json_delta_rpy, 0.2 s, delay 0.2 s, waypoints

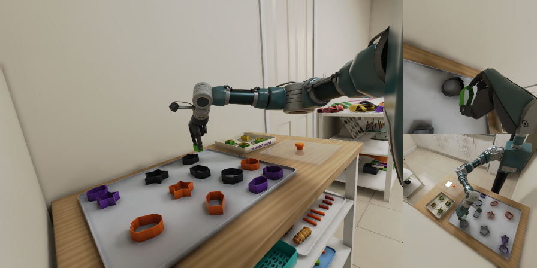R 656 -237 941, 0 0 -100, 85 -53 0, 32, tips 15 13 125, 15 75 125, 6 45 64, -10 41 57, -22 42 51. Base. Camera 128 314 1147, 66 -73 -21, -75 -65 -12

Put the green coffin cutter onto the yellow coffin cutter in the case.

{"arm": {"position": {"x": -3.8, "y": -63.3, "z": -0.3}, "rotation": {"roll": 0.2, "pitch": -0.2, "yaw": -1.9}, "grip": 0.18, "thumb": {"thumb_x": 0.4, "thumb_y": 12.4, "thumb_z": -1.1}, "index": {"index_x": 1.3, "index_y": -12.4, "index_z": -2.1}, "middle": {"middle_x": 0.0, "middle_y": 0.4, "middle_z": -0.7}, "ring": {"ring_x": -0.1, "ring_y": 0.1, "ring_z": -0.2}, "little": {"little_x": 0.5, "little_y": -0.5, "little_z": 0.4}}, "base": {"forward": 0.0, "left": 0.5, "turn_left": 0.0}}
